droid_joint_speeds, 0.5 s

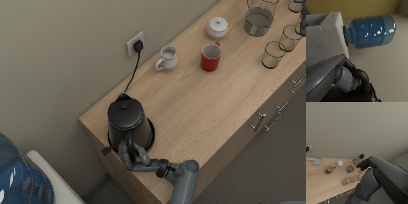R joints 115 44 -68 70 -96 91 -129, 584 21 562, 0 0 -100, 100 0 0, 96, tips 17 -13 122, 29 106 123, 6 107 125, -18 107 121. L joints -22 30 -13 110 95 90 34, 388 488 174, 72 48 49, 48 -86 14, 0, tips 14 -42 121, 24 -51 124, 6 -54 125, -13 -49 121. Torso joints 768. Camera -29 362 1242, 47 3 -88, 1 -100 -3

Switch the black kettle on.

[0.00, 0.00, 0.00, 0.00, 0.00, 0.00, 0.00, 0.00, 0.000, 0.000, 0.000, 0.000, 0.000, 0.000, 0.000, 0.000, 0.000, 0.000, 0.000, 0.000, -0.19, 0.17, 0.00, 0.19, 0.12, -0.24, -0.13, 0.56, 0.003, 0.056, 0.004, 0.004, -0.045, 0.001, 0.000, -0.041, 0.000, -0.006, -0.053, 0.000, 0.000]
